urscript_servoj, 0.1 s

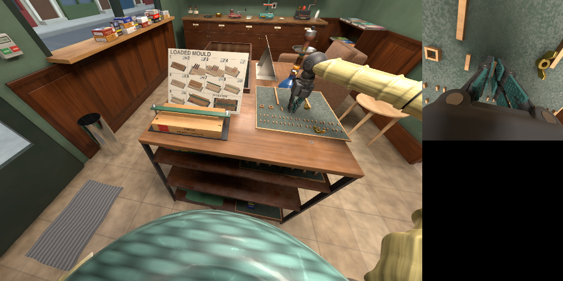R joints 103 50 78 86 98 88 -140, 842 -352 28, 1 -1 -100, -8 -100 1, 8. Torso joints 505. Camera 129 9 492, 66 9 -74, 13 -99 0
servoj([1.8018, 0.8689, 1.3545, 1.5018, 1.7039, 1.5365, -2.4488])
rq_move(237)
set_torso([0.505])

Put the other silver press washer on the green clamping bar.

servoj([1.8009, 0.8669, 1.3536, 1.4986, 1.7086, 1.5420, -2.4523])
rq_move(254)
